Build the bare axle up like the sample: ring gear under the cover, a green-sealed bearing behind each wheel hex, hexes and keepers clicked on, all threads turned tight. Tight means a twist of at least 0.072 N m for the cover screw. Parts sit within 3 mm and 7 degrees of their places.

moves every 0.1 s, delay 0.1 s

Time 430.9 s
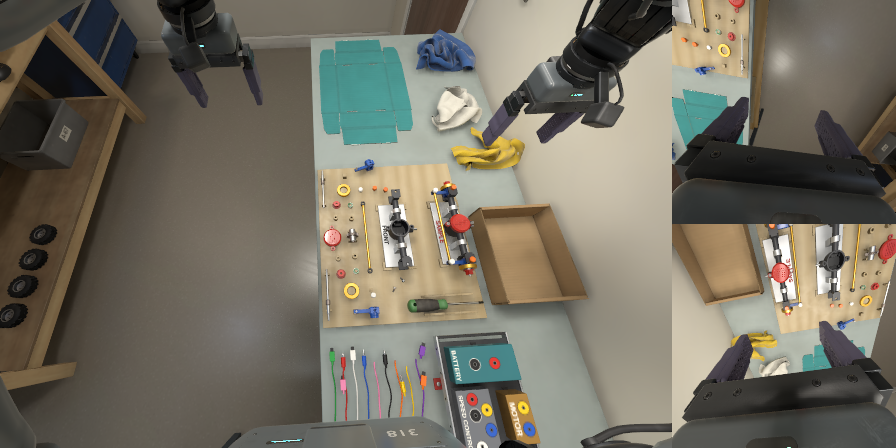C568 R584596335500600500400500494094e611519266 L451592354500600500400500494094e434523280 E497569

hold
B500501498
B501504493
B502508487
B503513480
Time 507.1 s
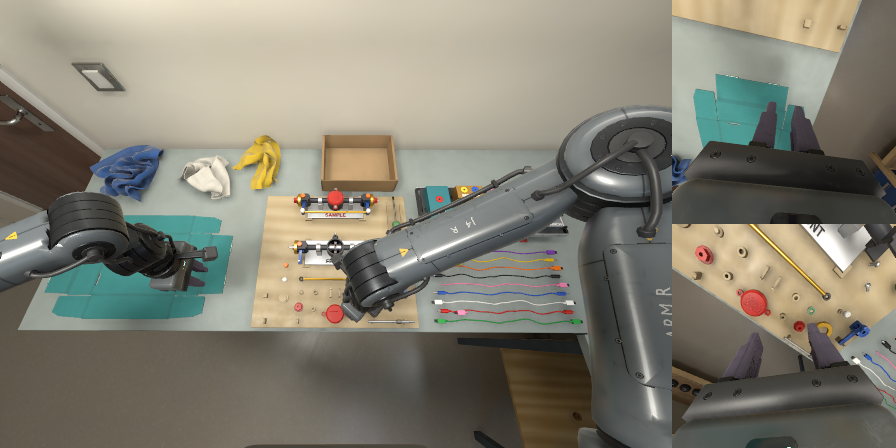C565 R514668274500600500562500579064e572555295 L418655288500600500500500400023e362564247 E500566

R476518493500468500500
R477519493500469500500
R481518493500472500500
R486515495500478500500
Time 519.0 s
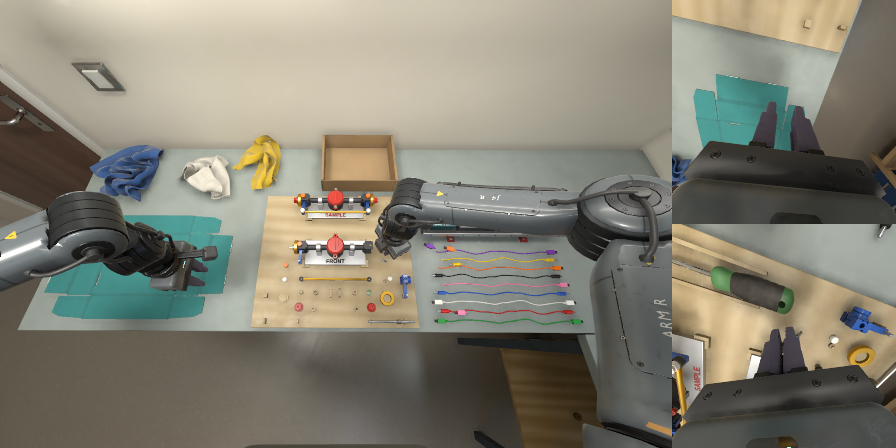C565 R543683313504600502537500407007e598576289 L418655288501600500500500400023e362564247 E500566

R526508482499530500500
R519515487499524500500
R510518492500516500500
R504516497
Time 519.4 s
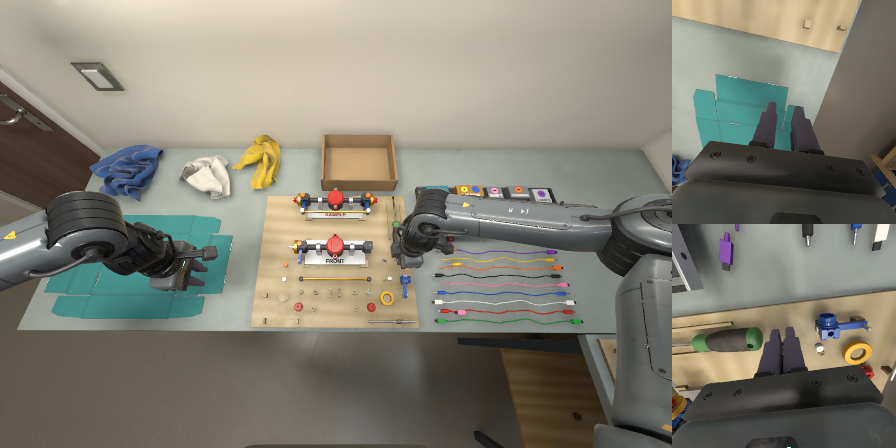C565 R551688307504600500501500400007e606580284 L418654288501600500500500400023e362564247 E500566

R501510500
R500504501500500500500
R500501500
hold
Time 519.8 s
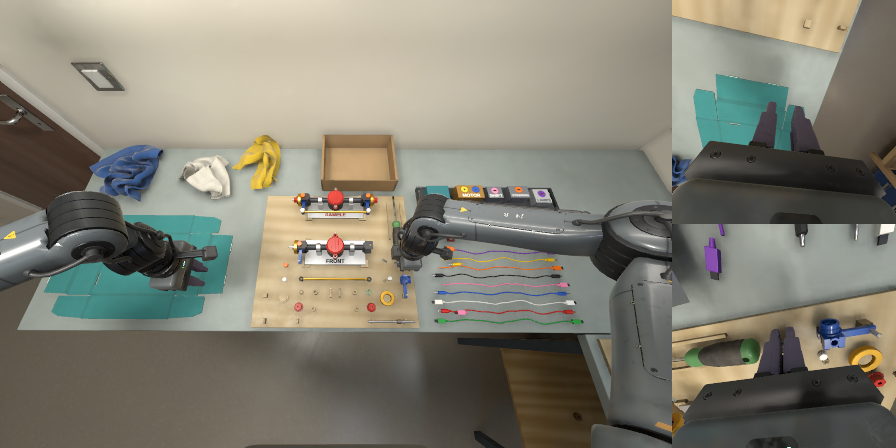C565 R551691307504600500500500400007e606582284 L418654288500600500500500400023e362564247 E500566

hold
R500500500500500500513
hold
hold
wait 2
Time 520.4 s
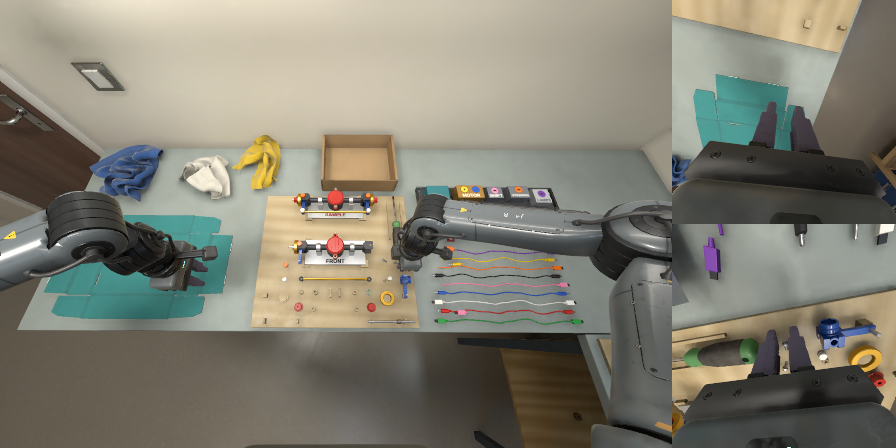C565 R551691307504600500499500400020e606582284 L418654288501600500500500400023e362564247 E500566

hold
R500495500
R500485500
R500483501501494498500
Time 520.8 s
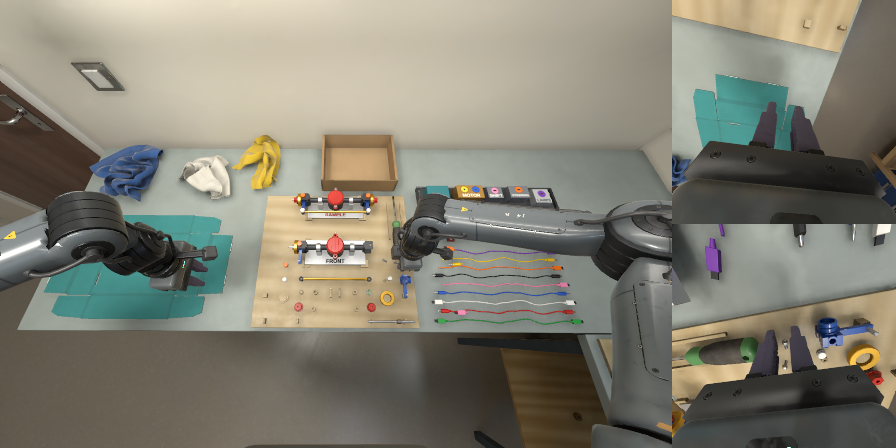C565 R551688307504600500499500400020e606580284 L418654288500600500500500400023e362564247 E500566

R501489501501484496500
R501495501501476494500
R502497501502471492500e485491509
R502498501503470492500
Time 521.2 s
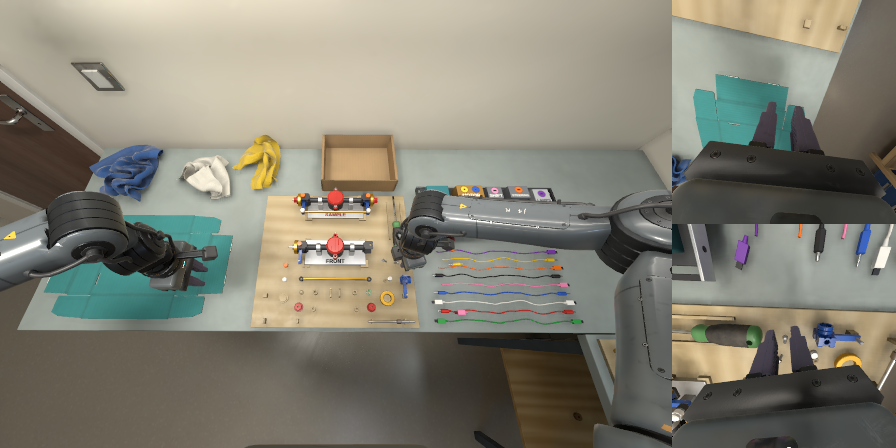C565 R552685308511599504527501404020e604577285 L418654288501600500500500400023e362564247 E500566

R501498503504470492500
R501498503504470492500e490492506
R501497503505470493500
R500497503506470495500
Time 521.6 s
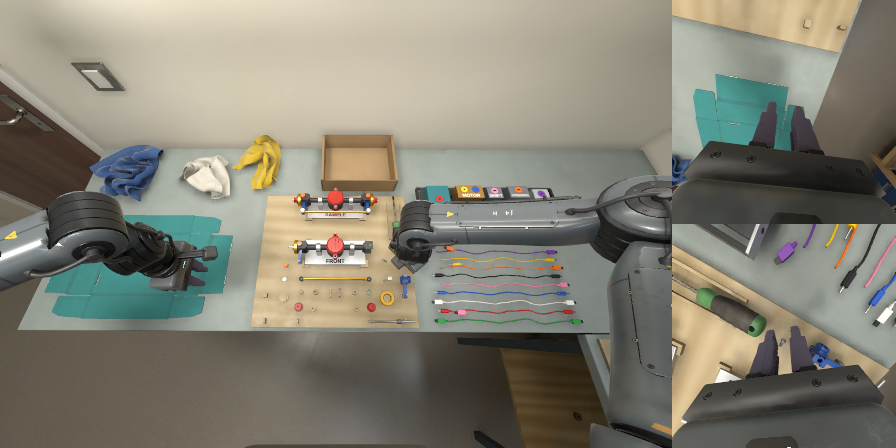C565 R552684309518597517568500427020e599574289 L418655288500600500500500400023e362564247 E500566

R500498502507470495500e510503495
R500497503507470496500
R499497503507470497500e524508485
R498497504508470498500
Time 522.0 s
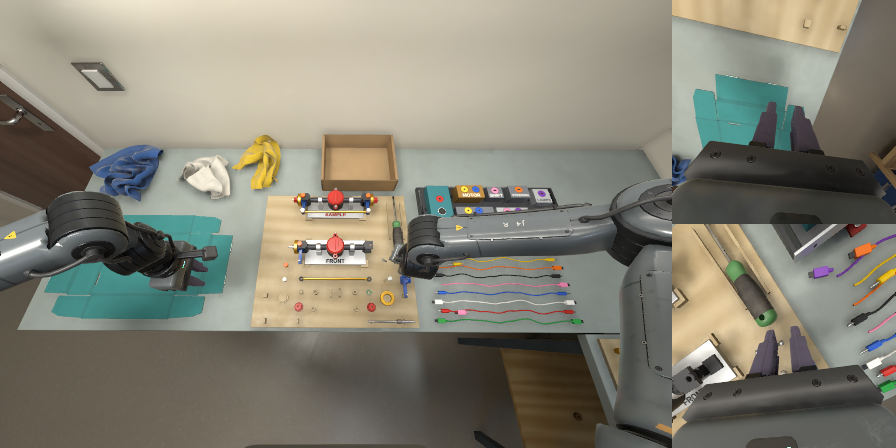C565 R552683310512593534594500465020e602573287 L418654288501600500500500400023e362564247 E500566

R498498502509470499500e538510473
R497497502509470500500
R497498501508469500500
R496497502508469502500
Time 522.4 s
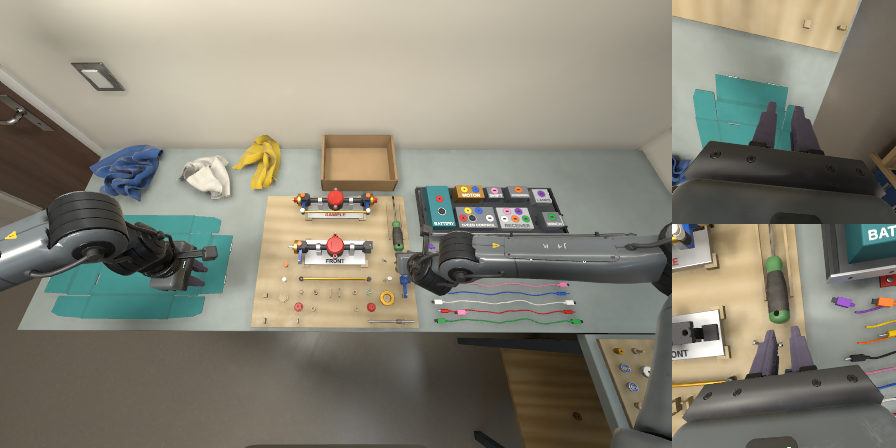C565 R551682311492587549599500517020e621576274 L418655288501600500500500400023e362564247 E500566

R496496501508469504500e534507460
R495496500508469505500e533514457
R495497500508469505500e526516460
R495496500508469506500e520512466
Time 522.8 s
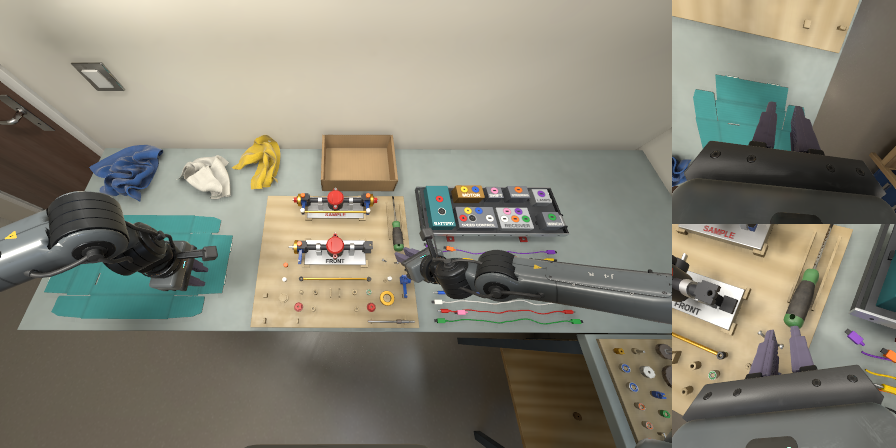C565 R549680311464580548580500559020e634580257 L418655288501600500500500400023e362564247 E500566

R497496499506469507500e512505478
R497496498505469507500e505499491
R496496497505470507500e500498500
R497497496504470508500e496497508
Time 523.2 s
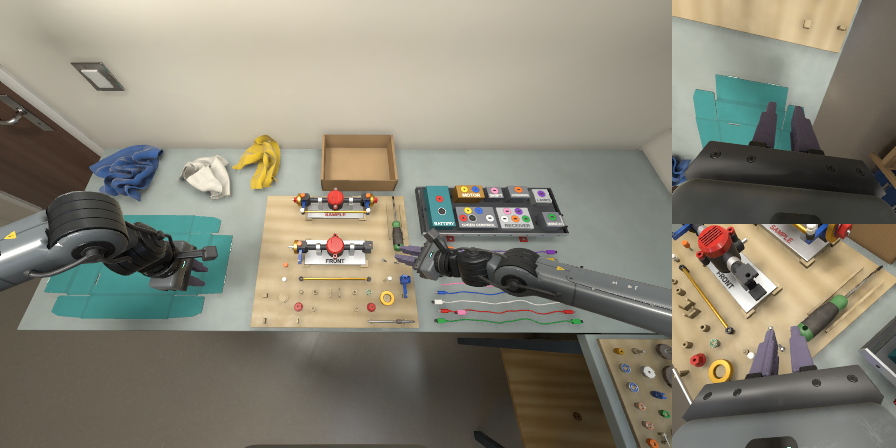C565 R547679310437571532545500589020e637581251 L418655288501600500500500400023e362564247 E500566

R498498495502469508500e493498513
R499498496501473507500e491505514
R498500496501479506500
R498500497500486505500
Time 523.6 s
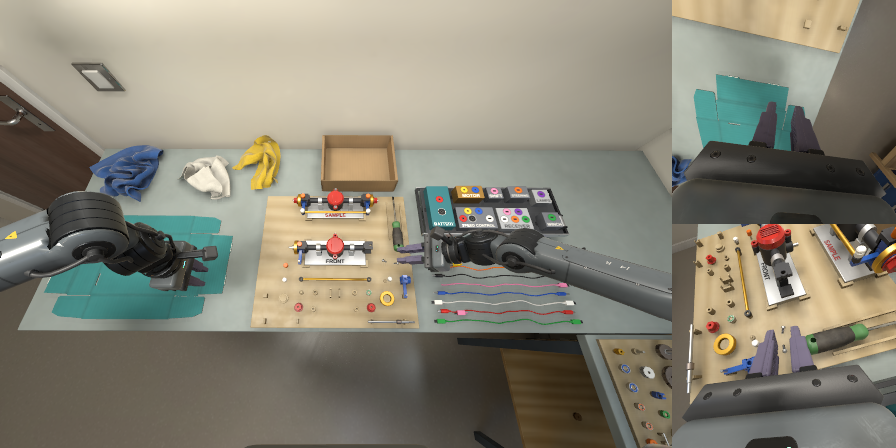C565 R547678309423563505506500600020e633582257 L418655288500600500500500400023e362564247 E500566

R499500499500494502500
hold
R500500499
hold
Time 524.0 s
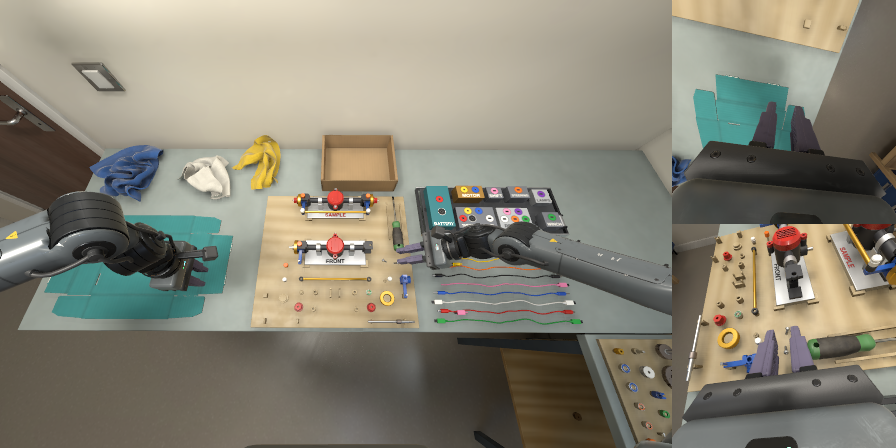C565 R547678308421562501501500600020e632582259 L418655288500600500500500400023e362564247 E500566

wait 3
R500503499500500500504
R500506499
R500508499499500500500
R500508499
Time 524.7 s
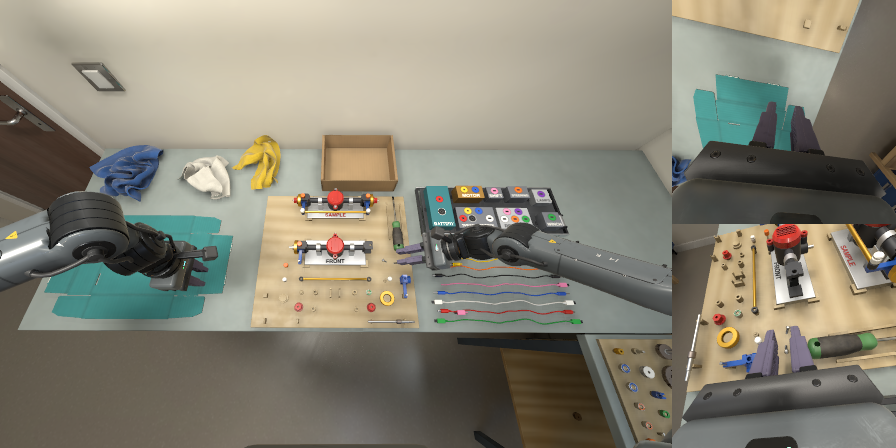C565 R547680308421562501501500600021e632583259 L418655288500600500500500400023e362564247 E500566

R500507499
R500508498500501500500
R500510498
R500512499
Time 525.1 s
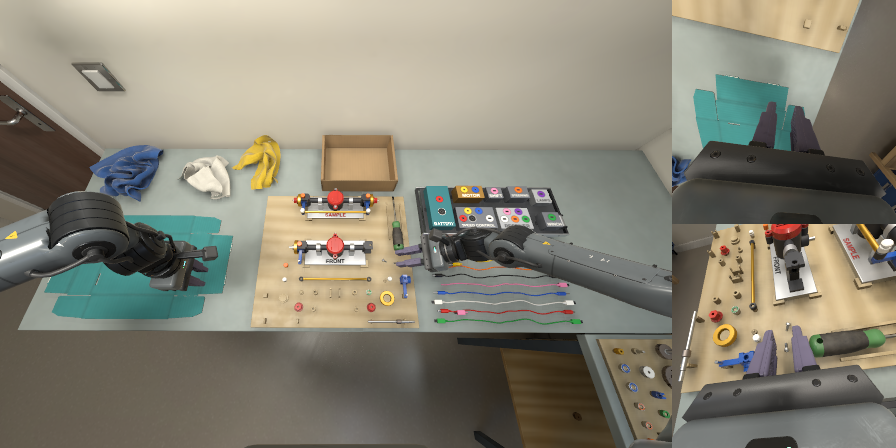C565 R547684307421562501501501600024e631585260 L418655288500600500500500400023e362564247 E500566

R500513500
R500514500
R500509500
hold
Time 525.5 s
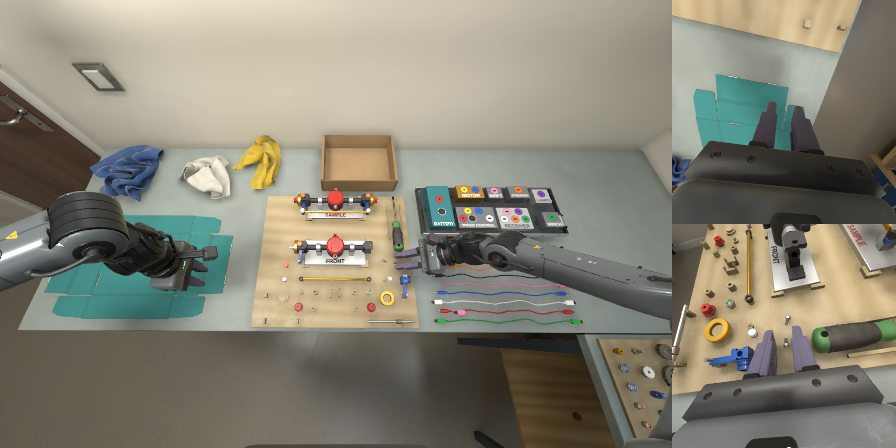C565 R547689307421562501501501600024e629588261 L418655288500600500500500400023e362564247 E500566

hold
R500499500500500500475
hold
R500500500
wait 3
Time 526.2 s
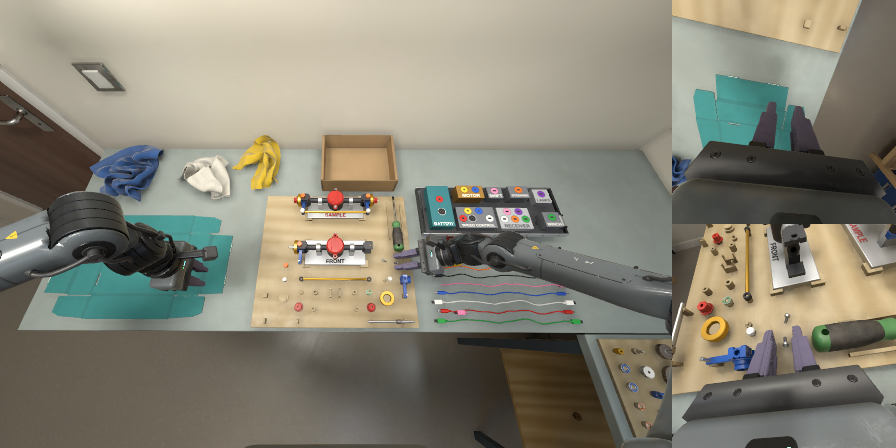C565 R547689307421562501501501600024e629588261 L418655288501600500500500400023e362564247 E500566

hold
hold
hold
hold
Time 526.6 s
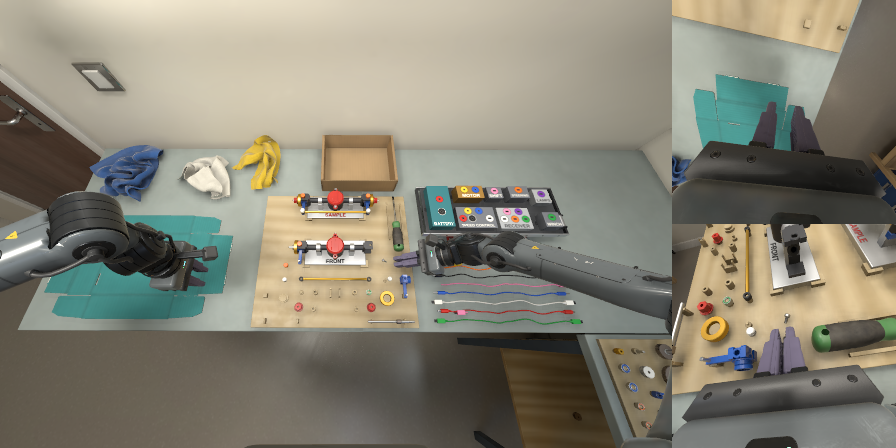C565 R547689307421562501501501600007e629588261 L418655288501600500500500400023e362564247 E500566

R500498500
R500491500
R500483500
R497475499500496496500
R492470498500491492500
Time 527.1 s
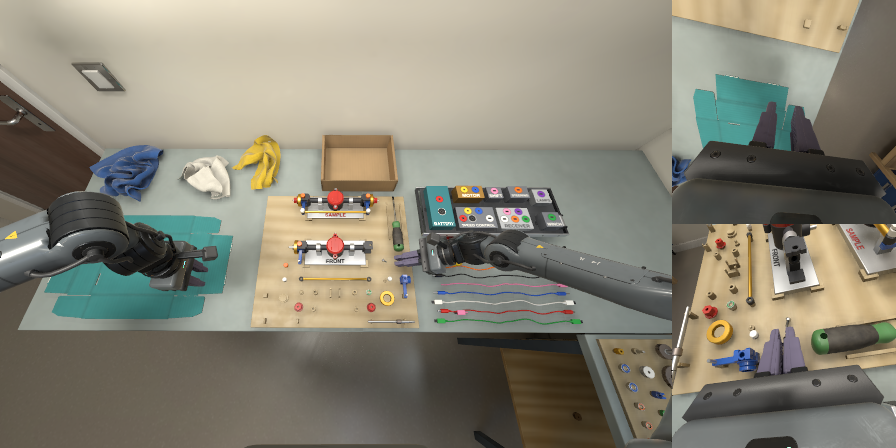C565 R547684307422562500501501600007e631584260 L418655288501600500500500400023e362564247 E500566

R484475497501485485500
R478485495503480480500
R474489495505478478500
R474490495506477478500e454470544
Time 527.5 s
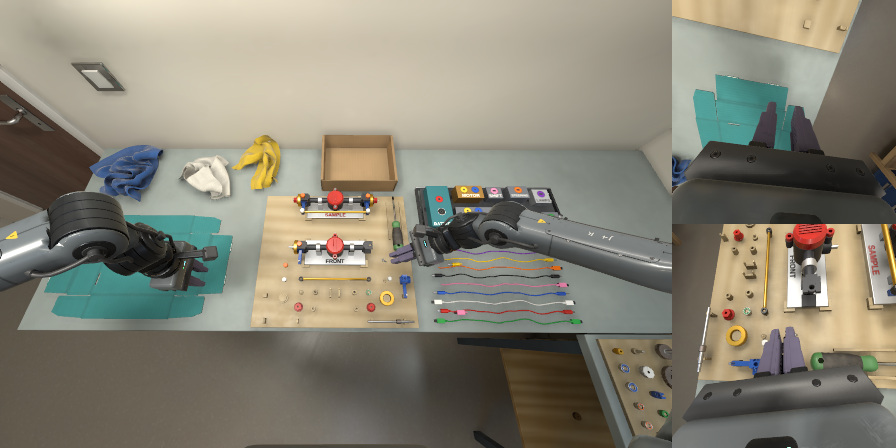C565 R539675305441579486476500597007e621572273 L418655288500600500500500400023e362564247 E500566

R475492496508477478500e447469542
R474493498510478479500
R473493499512478481500
R472494499513478482500
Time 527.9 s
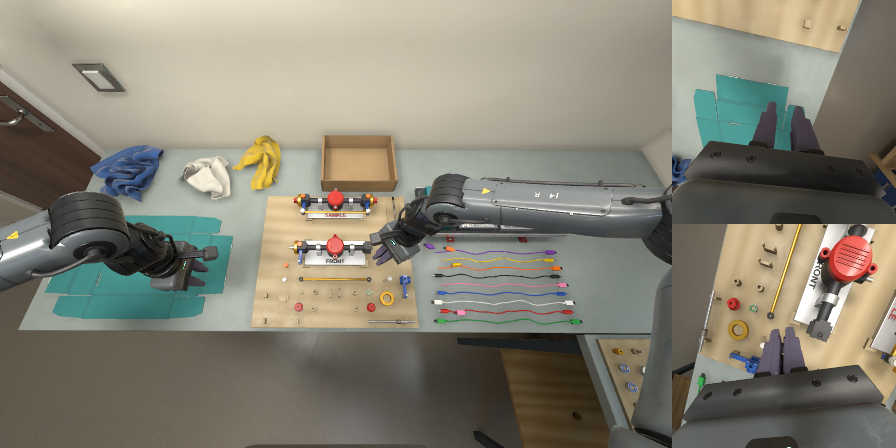C565 R527671304476596484444500583007e596561289 L418655288500600500500500400023e362565247 E500566

R472495500515478483500
R471495501517478484500
R470496501518478486500
R469497502518478488500
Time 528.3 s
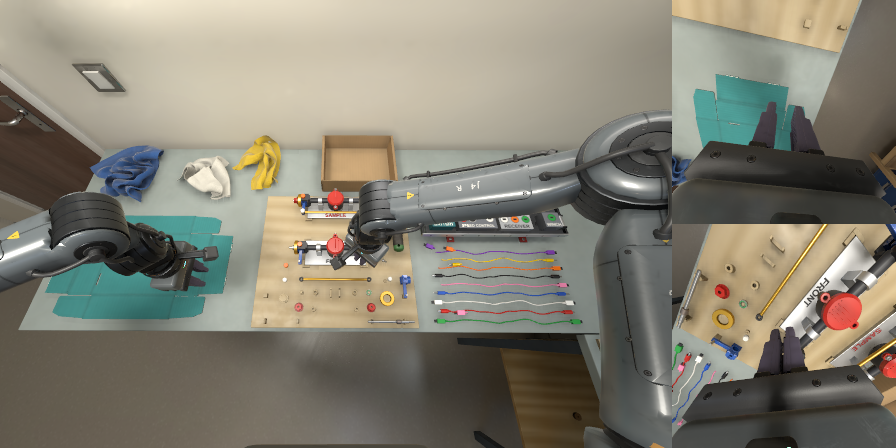C565 R515669304503600504419500559007e567553295 L418655288500600500500500400023e362564247 E500566

R469499502519478490500
R471503502519480492500
R479508502514486494500e461511495
R488511501508492497500e482518499
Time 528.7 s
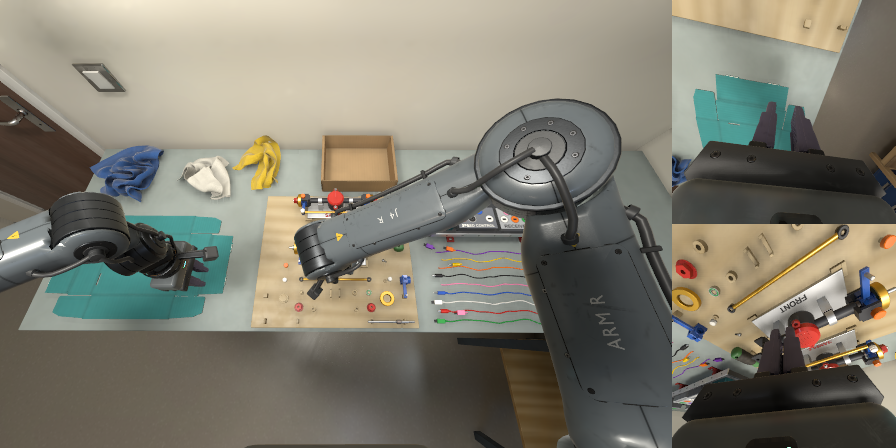C565 R501669305512593534405500531007e543554293 L418655288500600500500500400023e362565247 E500566

R495508500504496499500e495513501
hold
hold
hold
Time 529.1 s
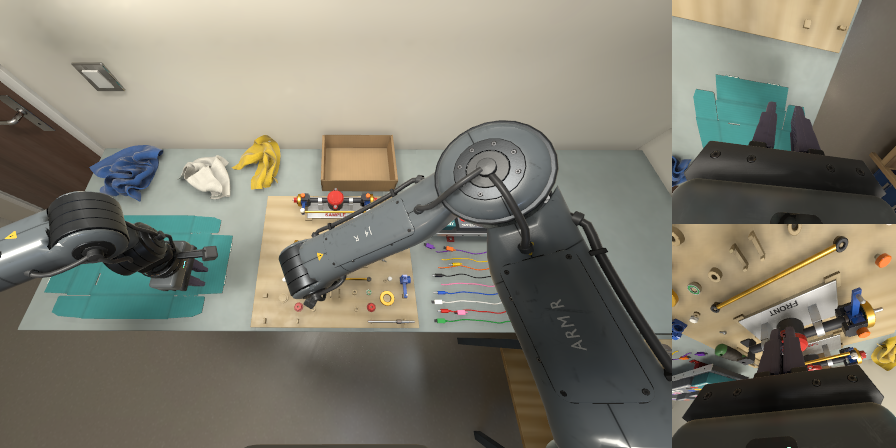C565 R499672305511591540403501526007e542557293 L418655288500600500500500400023e362564247 E500566

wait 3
R500502501
R500504501500500501500
R500505500
R500505499e503510502
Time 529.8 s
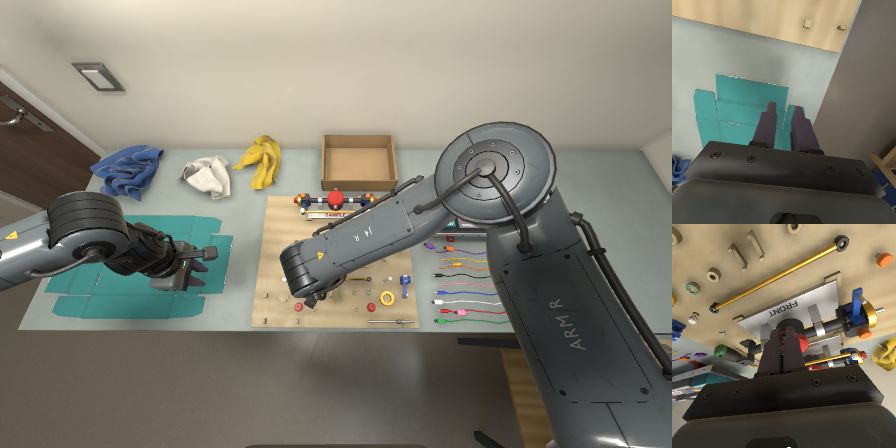C565 R500673306511591540404500526007e542558294 L418655288500600500500500400023e362564247 E500566

hold
R500501500
hold
hold
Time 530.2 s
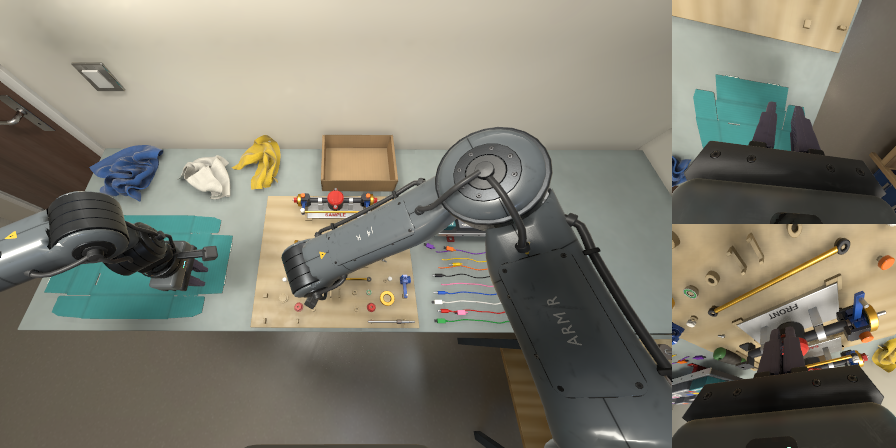C565 R499674305511591540404500526007e543560294 L418655288501600500500500400023e362564247 E500566

R500502500
R500504500
hold
hold
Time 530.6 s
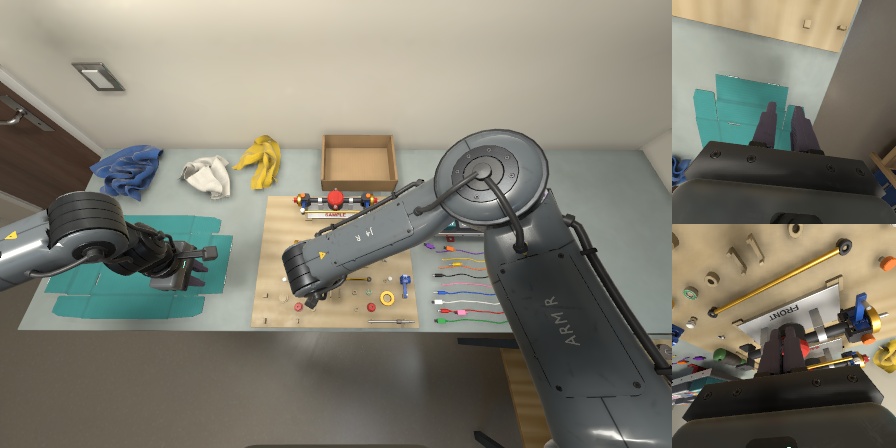C565 R500675305511591540404500526007e543561294 L418655288501600500500500400023e362564247 E500566

R500501500500500500510
R500501500500500500508
hold
hold
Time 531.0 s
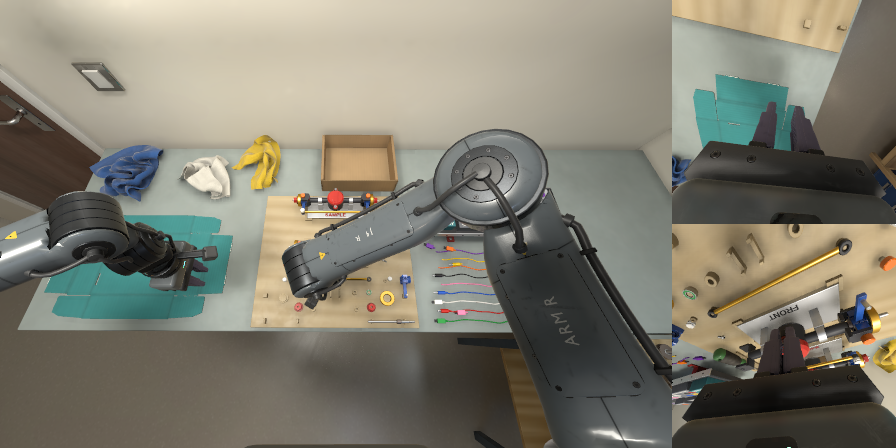C565 R500675305511591540404500526008e543561294 L418655288501600500500500400023e362564247 E500566

hold
hold
R500499500
R500490500500502500500
R502482500499505501500
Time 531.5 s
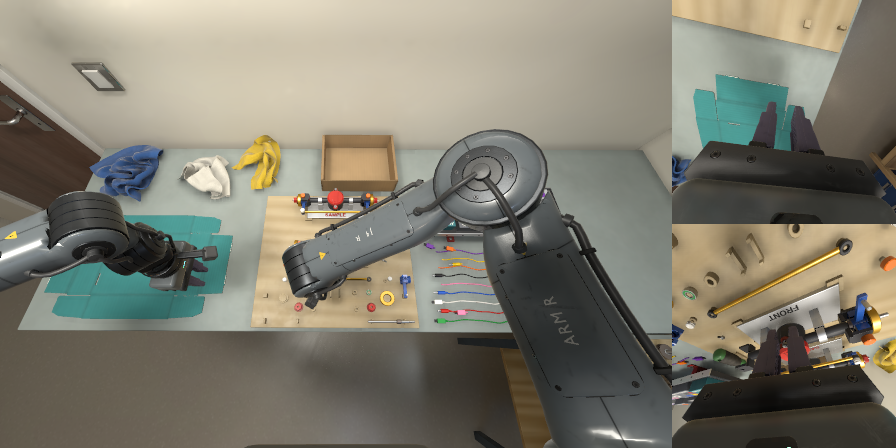C565 R500674305511591540404500527015e543560294 L418655288501600500500500400023e362564247 E500566

R507482500496514502500
R511485500493523503500
R514488501492528504500
R518491502492530505500
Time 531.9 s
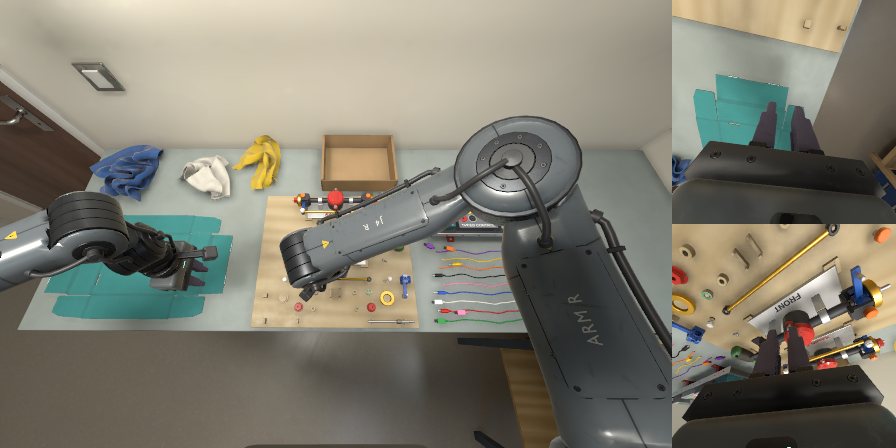C565 R502667305515594532411499546015e547557295 L418655288501600500500500400023e362564247 E500566

R520495502492530507500
R519498502493530508500
R519499500494530508500
R519499499495530508500
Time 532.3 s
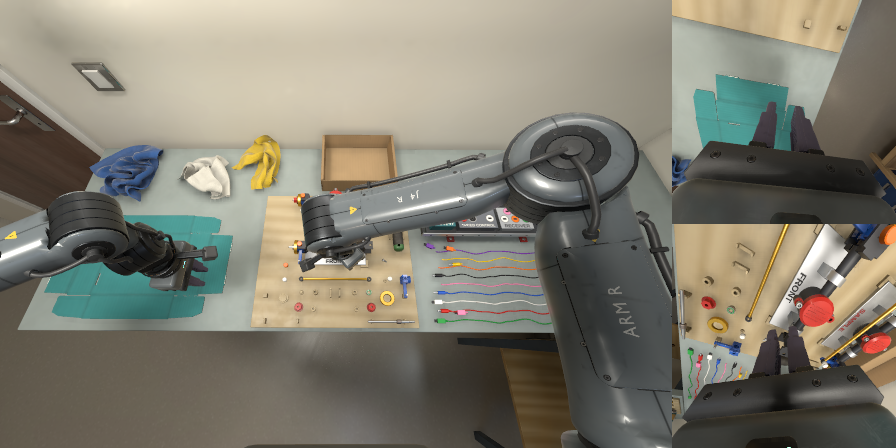C565 R511665306515598511446499584015e566559296 L418655288501600500500500400023e362564247 E500566

R519500498496530509500
R517500497497529509500
R514500496499524508500
R510500496500517506500
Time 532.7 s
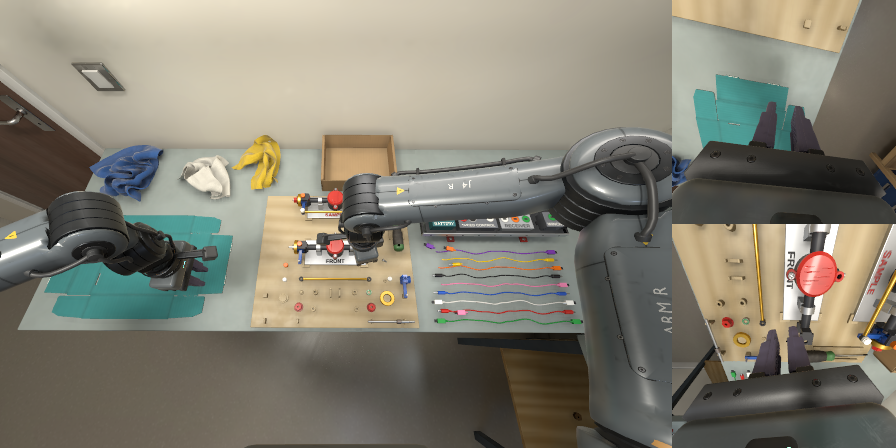C565 R519664305504600501489500599015e583563294 L418655288501600500500500400023e362564247 E500566

R506500497500509503500
hold
hold
hold
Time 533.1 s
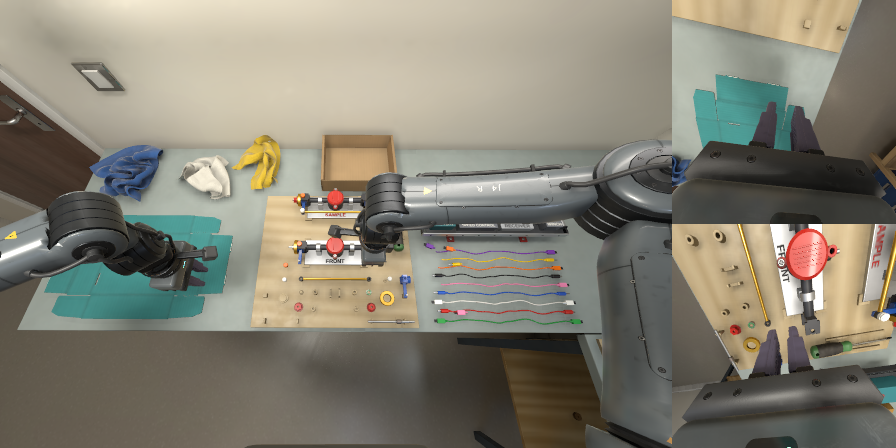C565 R521664304500600501501499600015e587564293 L418655288501600500500500400023e362564247 E500566

hold
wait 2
R508497491500500500504
R517494480
R525497471
